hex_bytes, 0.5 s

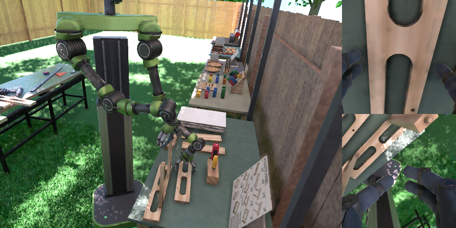R 1 710 1008, -26 96 -7, -68 -23 -70, 14, tips 0 -16 146, 12 15 147, -12 15 146. L 158 1058 1218, 0 100 0, -99 0 12, 104, tips 0 61 146, 12 -60 147, -12 -60 147. Base. Camera 1867, 3 46 89, 100 -6 0

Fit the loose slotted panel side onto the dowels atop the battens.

800800800800800800E378008008008008008008008008008047FE83A8008008002DC800800800800800800800800800800800800
